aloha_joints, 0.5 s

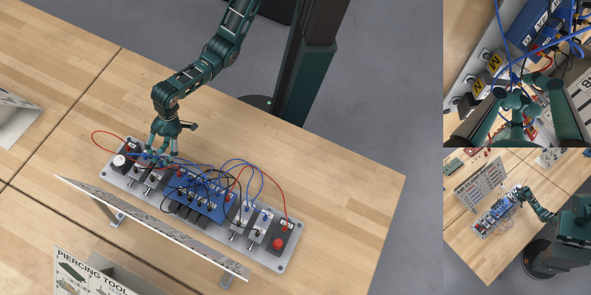R joints -48 30 76 1 -103 -24, 422 441 91, 21 65 -73, 23 70 68, 30, tips 0 30 107, 18 10 152, -18 10 153. Torso joints 736. Base. Camera 272 968 1233, -4 -44 -90, -100 4 2
[-0.834, 0.517, 1.327, 0.021, -1.799, -0.419, 0.20, 0.000, 0.030, 0.107, 0.018, 0.010, 0.152, -0.018, 0.010, 0.153, 0.736, 0.000, 0.000, 0.000]

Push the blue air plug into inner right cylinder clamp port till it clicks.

[-0.834, 0.518, 1.326, 0.020, -1.798, -0.418, 0.02, 0.000, 0.030, 0.106, 0.004, 0.002, 0.149, -0.003, 0.002, 0.149, 0.736, 0.000, 0.000, 0.000]
